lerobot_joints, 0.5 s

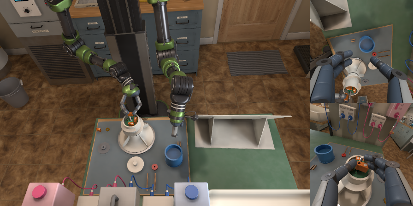R joints -52 -19 113 -19 -34 112, 439 37 1041, 93 -5 -37, 7 -95 30, 18, tips 0 -18 145, 12 14 145, -12 20 147. L joints 9 13 106 18 -83 155, 582 266 1084, 0 0 -100, 94 -33 0, 42, tips 0 30 145, 12 -29 147, -12 -29 147. Torso joints 788. Base. Camera 1101 234 1983, -60 -6 -80, 2 100 -9
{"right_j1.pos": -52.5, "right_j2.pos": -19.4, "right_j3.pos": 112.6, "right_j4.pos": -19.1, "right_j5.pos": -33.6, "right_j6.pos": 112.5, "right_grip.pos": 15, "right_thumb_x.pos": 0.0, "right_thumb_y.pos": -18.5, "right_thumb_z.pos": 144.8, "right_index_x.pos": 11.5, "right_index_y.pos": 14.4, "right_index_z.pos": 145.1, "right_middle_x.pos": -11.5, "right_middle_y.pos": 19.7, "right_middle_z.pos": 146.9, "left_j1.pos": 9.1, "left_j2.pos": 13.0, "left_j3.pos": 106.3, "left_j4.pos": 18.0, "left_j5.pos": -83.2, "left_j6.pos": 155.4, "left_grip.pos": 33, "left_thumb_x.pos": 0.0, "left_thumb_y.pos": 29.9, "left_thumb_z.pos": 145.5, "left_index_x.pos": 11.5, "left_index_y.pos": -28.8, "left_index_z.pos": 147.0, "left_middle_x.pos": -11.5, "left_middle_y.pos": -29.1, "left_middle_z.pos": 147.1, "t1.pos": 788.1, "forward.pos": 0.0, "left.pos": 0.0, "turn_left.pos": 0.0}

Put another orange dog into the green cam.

{"right_j1.pos": -53.7, "right_j2.pos": -18.7, "right_j3.pos": 108.8, "right_j4.pos": -25.3, "right_j5.pos": -32.0, "right_j6.pos": 119.8, "right_grip.pos": 3, "right_thumb_x.pos": 0.0, "right_thumb_y.pos": -13.5, "right_thumb_z.pos": 143.3, "right_index_x.pos": 11.5, "right_index_y.pos": 14.1, "right_index_z.pos": 145.0, "right_middle_x.pos": -11.5, "right_middle_y.pos": 12.6, "right_middle_z.pos": 144.7, "left_j1.pos": 9.1, "left_j2.pos": 13.1, "left_j3.pos": 106.3, "left_j4.pos": 18.0, "left_j5.pos": -83.2, "left_j6.pos": 155.4, "left_grip.pos": 33, "left_thumb_x.pos": 0.0, "left_thumb_y.pos": 29.7, "left_thumb_z.pos": 145.4, "left_index_x.pos": 11.5, "left_index_y.pos": -28.9, "left_index_z.pos": 147.0, "left_middle_x.pos": -11.5, "left_middle_y.pos": -29.2, "left_middle_z.pos": 147.0, "t1.pos": 788.1, "forward.pos": -0.1, "left.pos": 0.2, "turn_left.pos": 0.0}
